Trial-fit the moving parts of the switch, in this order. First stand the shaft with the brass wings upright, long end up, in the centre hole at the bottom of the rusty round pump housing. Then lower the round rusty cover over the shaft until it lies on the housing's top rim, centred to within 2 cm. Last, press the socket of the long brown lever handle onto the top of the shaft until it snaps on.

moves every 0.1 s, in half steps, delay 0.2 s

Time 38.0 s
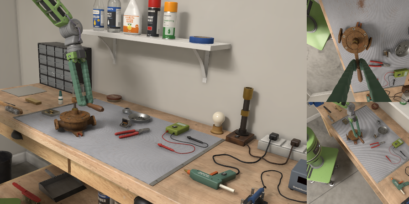C517 R431604571523595480566500575011e352460548

R500506500
hold
hold
hold
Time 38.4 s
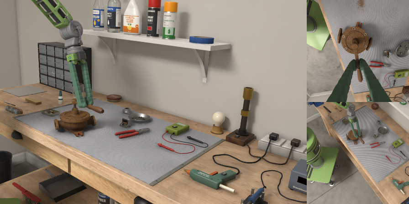C517 R431605571523595480566500575011e353460548

R500504500
R500508500
R500510500
R500510500
R500510500
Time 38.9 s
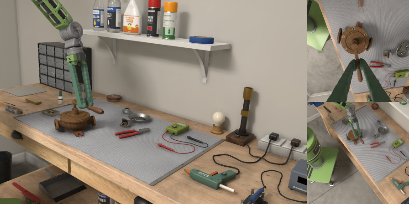C517 R431606571523595480566500575011e353461549

R500510500
R501508502
hold
R499506502
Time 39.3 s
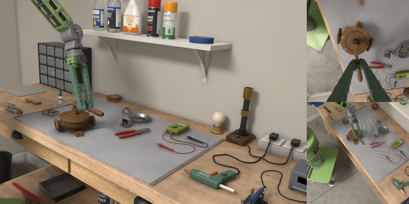C517 R431608570523595480566500576011e354462549

hold
R498500501
R498494501
hold
hold
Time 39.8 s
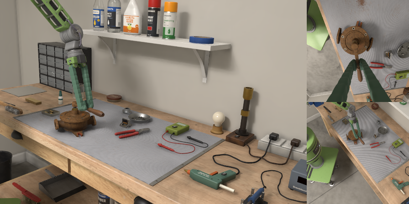C517 R431608571523595480566500576011e354462549

hold
R500500500
R500504500501500502525
hold
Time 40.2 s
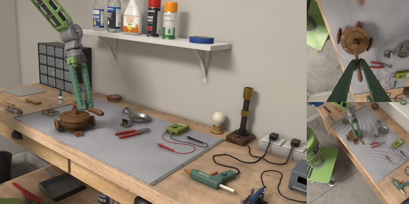C517 R431608571523595480566500576011e354462549

R498504501500500500500
hold
hold
hold
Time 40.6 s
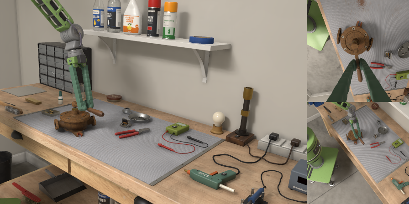C517 R431609571522595480566500575021e354462549

hold
hold
R500496500500500500504
R498478501
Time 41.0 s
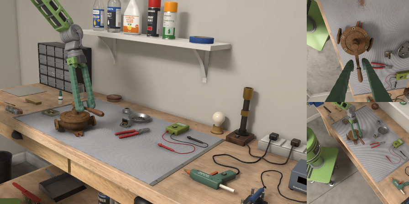C517 R431609571523595480566500575036e354462550

R494456502500500500512
R488432503
R482414503500500500512
R473406501
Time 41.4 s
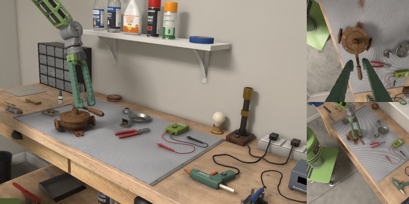C517 R430602571523595480566500576047e349458547

R466410499500502500506
R468426499
R473446499499500502500
R482464501
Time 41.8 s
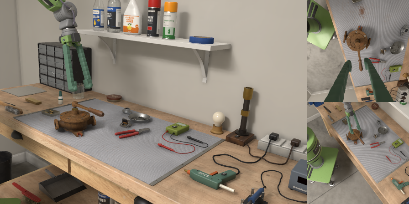C517 R423580571524595481566499575058e337449540

R490478501
R496492499
hold
R500500500
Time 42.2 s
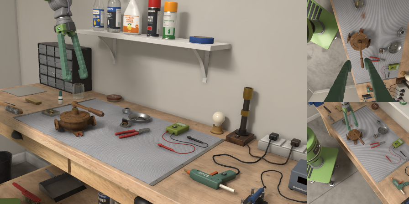C517 R420574571523595481565500576058e333447538

hold
hold
hold
hold
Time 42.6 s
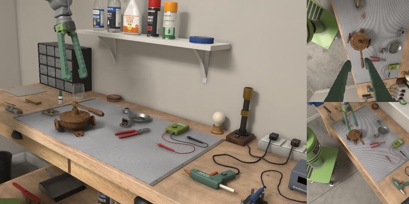C517 R420574571523595480566500576058e333447538

hold
hold
hold
hold
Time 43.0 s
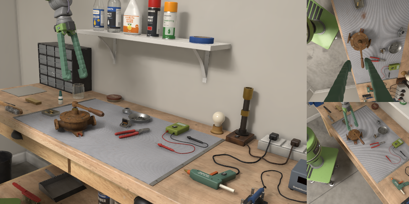C517 R420574571523595480566500576058e333447538

hold
hold
hold
hold
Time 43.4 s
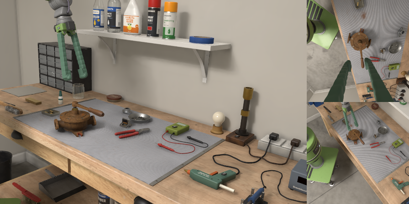C517 R420574571523595480566500576058e333447538

done
